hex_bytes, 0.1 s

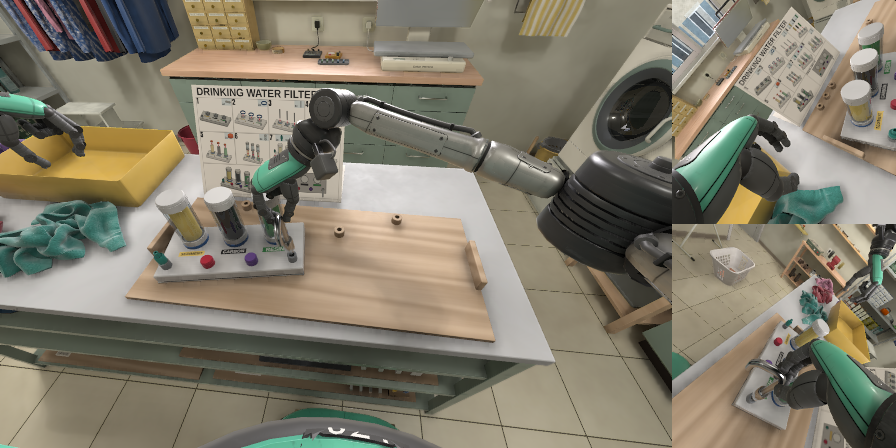R -105 349 340, 0 100 0, -100 0 -5, 3, tips 14 39 125, 24 58 126, 6 57 125, -10 43 56, -22 41 51. L -546 277 442, 0 100 0, -61 0 -79, 40, tips 15 -19 124, 23 -74 125, 7 -74 125, -10 -40 66, -22 -39 60. Base. Head 7 45. Camera 1392, 0 74 68, 100 1 0

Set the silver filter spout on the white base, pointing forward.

80380181F800800800FFF800800800800800800800800800800800800800800800800800800800800800957800800800800800800800800800800800800800800800800800800800800
